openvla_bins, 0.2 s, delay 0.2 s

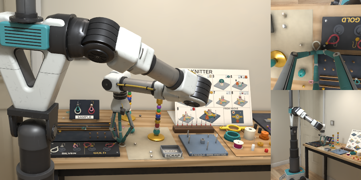R -62 223 1483, 1 95 33, -94 -10 34, 0, tips 0 -5 199, 6 4 200, -4 3 200. Base. Camera 720, 7 -94 -33

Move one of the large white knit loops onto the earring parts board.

110 116 126 128 128 129 0 128 128 128 128 128 128 128 128 128 128 128 128
